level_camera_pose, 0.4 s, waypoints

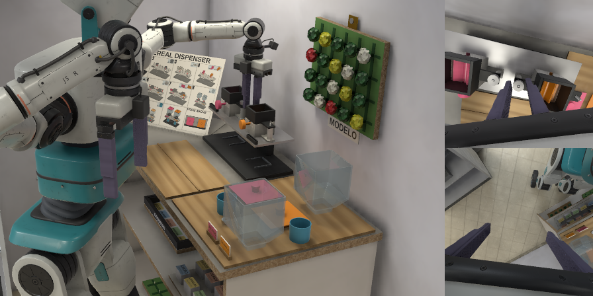R -171 528 1065, 0 100 0, 27 0 96, 128. L 109 711 1964, 0 100 0, 71 0 -71, 32. Base. Camera 908, 1 40 92, 100 -2 0
R457632516500600500527500596128 L527678741500600500571500429032 B500500500

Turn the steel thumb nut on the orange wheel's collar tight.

L527677741500600500600500506032
